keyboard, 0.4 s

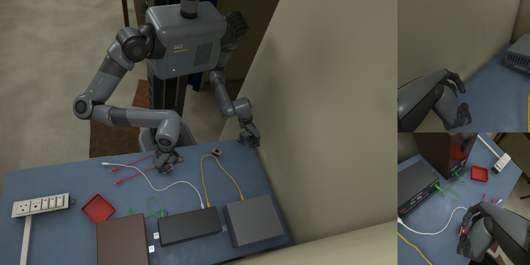R 24 881 400, 54 83 17, -78 56 -29, 6, tips 17 30 108, 25 62 109, 6 44 75, -13 40 67. L 382 953 563, -16 94 -31, -99 -13 10, 11, tips 17 -27 108, 26 -66 109, 6 -44 75, -13 -40 67. Base. Camera 1049, 13 83 54, 99 -15 0

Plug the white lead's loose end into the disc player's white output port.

R> x1 B -11 0 -1.3
